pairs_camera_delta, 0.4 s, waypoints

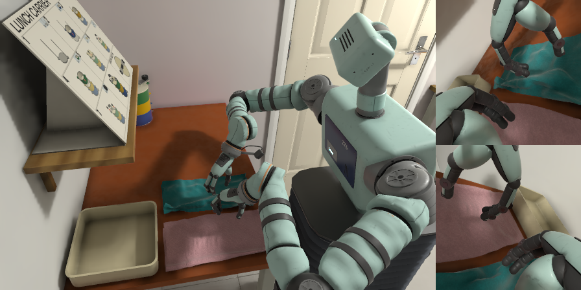R 6 134 974, -2 81 59, -76 37 -53, 44, tips 12 11 105, 18 68 105, 3 68 105. L 32 196 890, -3 80 61, 94 23 -26, 44, tips 13 -11 104, 18 -67 105, 4 -68 105. Base. Camera 753, 1 -80 -59

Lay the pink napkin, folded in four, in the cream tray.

R: position x=+5 y=+0 z=+1 rotation rx=-0.2 ry=+1.6 rz=+1.2 thumb thumb_x=+0 thumb_y=+0 thumb_z=+0 index index_x=+0 index_y=+0 index_z=+0 middle middle_x=+0 middle_y=+0 middle_z=+0 | L: position x=-2 y=+2 z=+0 rotation rx=-0.7 ry=-1.8 rz=-2.1 grip=+1 thumb thumb_x=+0 thumb_y=+0 thumb_z=+0 index index_x=+0 index_y=+0 index_z=+0 middle middle_x=+0 middle_y=+0 middle_z=+0 | base forward=+0 left=+0 turn_left=+0.0
